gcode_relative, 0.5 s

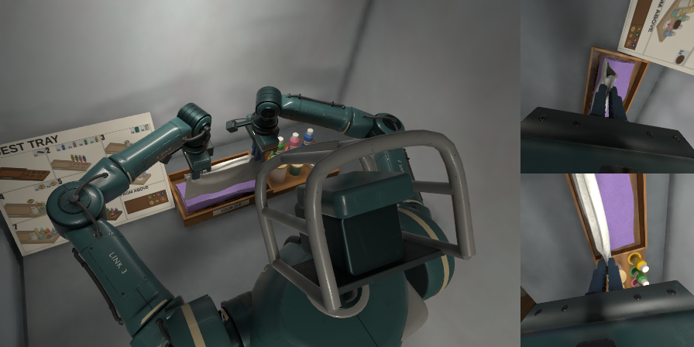R 508 -122 189, 15 0 -99, 99 -1 15, 6. L 511 65 188, 14 0 -99, 99 -1 14, 7. Base. Camera -102 244 903, 56 -36 -74, -45 -89 8

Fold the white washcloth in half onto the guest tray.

T1 G91 G1 X51.5 Y-2.0 Z-2.5 A0.0 B-4.2 C-0.1 S5.0
T2 G91 G1 X51.8 Y-1.4 Z-2.1 A0.1 B-4.3 C-0.4 S6.3
